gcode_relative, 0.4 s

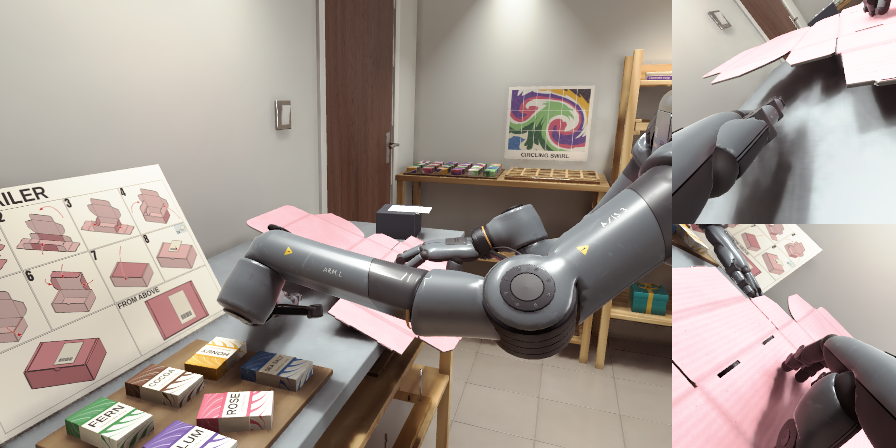R 493 28 873, 41 2 -91, 87 28 40, 96, tips 17 -13 122, 29 106 123, 6 107 125, -18 107 121. L 679 268 837, 16 -28 -94, -49 81 -33, 27, tips 58 -103 74, 33 -139 101, 6 -153 102, -22 -144 97. Base. Camera 209 938 1240, 45 -86 -24, -89 -46 -1

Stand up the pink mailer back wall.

T2 G91 G1 X12.3 Y-64.6 Z-7.6 A-3.9 B-1.9 C-5.4 S26.5
T2 M100 (middle) 0.0 -0.2 -1.3
